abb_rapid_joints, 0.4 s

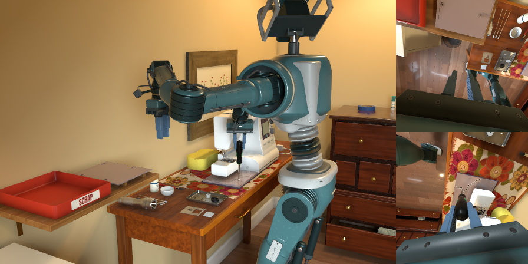R joints 77 42 -99 135 -115 98 159, 307 -173 952, 12 -24 -96, 90 43 1, 25. L joints 79 76 -66 123 95 -103 46, 356 329 1098, 0 0 -100, -1 -100 0, 23. Torso joints 472. Base. Camera -393 1389 1382, 49 -85 -21, -87 -50 -2
T_ROB_R: MoveAbsJ [77.1,42.2,-99.3,134.5,-115.2,98.3,158.9], vmax, fine, tool0;
T_ROB_R: g_MoveTo 25.3;
T_ROB_L: MoveAbsJ [79.0,76.4,-65.7,122.8,95.1,-102.8,46.0], vmax, fine, tool0;
T_ROB_L: g_MoveTo 23.3;
Set_torso [471.7];
Set_base [0.0,0.0,0.0];

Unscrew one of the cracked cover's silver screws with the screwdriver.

T_ROB_R: MoveAbsJ [77.3,41.8,-99.1,134.8,-114.9,98.7,159.0], vmax, fine, tool0;
T_ROB_R: g_MoveTo 0.3;
T_ROB_L: MoveAbsJ [79.1,76.4,-65.7,122.8,95.2,-102.8,46.0], vmax, fine, tool0;
